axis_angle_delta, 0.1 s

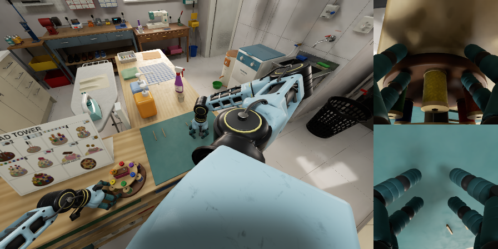R 241 -461 88, 0 1 -100, 87 50 0, 29, tips 18 -23 131, 19 22 131, -19 22 131, -19 -23 131. L 457 6 26, -4 -35 -94, 99 -11 0, 60, tips 19 38 131, 19 -38 131, -19 -38 131, -19 39 131. Base. Head -60 50. Camera 89 -67 685, 32 -55 -77, -86 -51 0

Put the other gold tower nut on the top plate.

right position: -3.9 -6.3 -1.6; rotation: -0.10 0.04 -0.99 6.0; thumb: 0.0 0.0 0.0; index: 0.0 0.0 0.0; middle: 0.0 0.1 0.0; ring: 0.0 0.0 0.0
left position: -0.1 0.0 -0.6; rotation: 0.94 -0.32 0.14 0.6; gripper: 6.0; thumb: 0.0 0.0 0.0; index: 0.0 0.0 0.0; middle: 0.0 -0.5 0.1; ring: 0.0 0.4 0.0
base: 0.0 0.0 0.0
head: 0.1 0.0
